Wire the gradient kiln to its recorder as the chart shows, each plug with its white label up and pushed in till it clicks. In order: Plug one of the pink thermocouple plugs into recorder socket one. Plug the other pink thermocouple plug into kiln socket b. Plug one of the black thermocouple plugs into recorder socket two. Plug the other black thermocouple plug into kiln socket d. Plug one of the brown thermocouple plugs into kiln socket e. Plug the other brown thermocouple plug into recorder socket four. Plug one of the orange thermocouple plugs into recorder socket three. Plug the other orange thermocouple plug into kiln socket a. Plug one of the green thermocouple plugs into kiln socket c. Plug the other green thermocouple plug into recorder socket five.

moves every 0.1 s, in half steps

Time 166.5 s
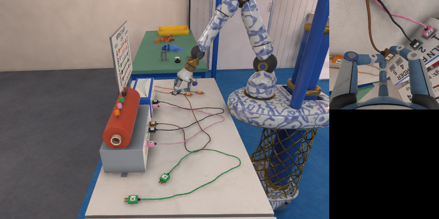C531 R514646546455589500411455495016t500491631i524509647m488503643e592526545

R432514574500470502500
R429520558500474502500
R435524537498482502500
R448522515500490500500
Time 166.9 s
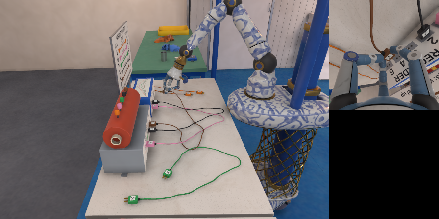C531 R500650558456589491413455479016t500491631i524509647m488503643e586537565

R464518505
R480510498
hold
R500500500500500502500
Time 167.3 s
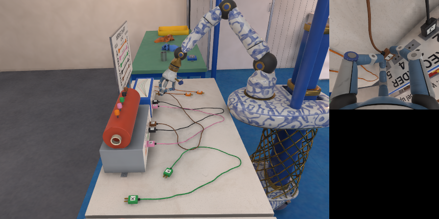C531 R495652558456589491413455477016t500491631i524509647m488503643e582541566

hold
hold
hold
R496498498498502500500
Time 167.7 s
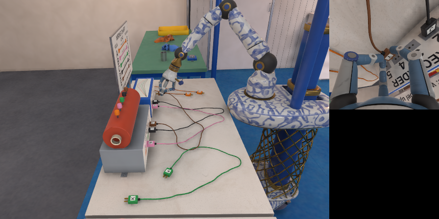C531 R495652558456589491414455477016t500491631i524509647m488503643e582541566

R492498496496504500500
R490500494496504500500
R490500494496506500500
R492500494496506500500
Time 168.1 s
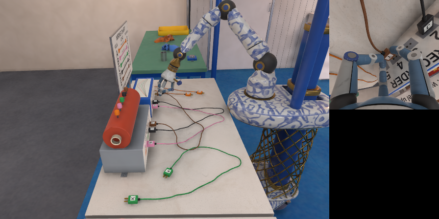C531 R492652557455589490413454482016t500491631i524509647m488503643e581541566

R490500498
R490500500
R488498500500502498500
R490498498
